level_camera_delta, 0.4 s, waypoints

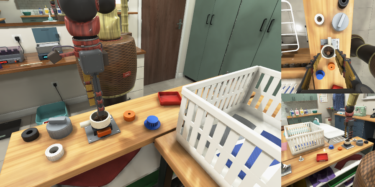R -133 276 386, 1 100 1, -47 0 88, 55. Camera 391, 1 52 85, 100 -1 0

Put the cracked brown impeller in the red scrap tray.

R500526500500500501500
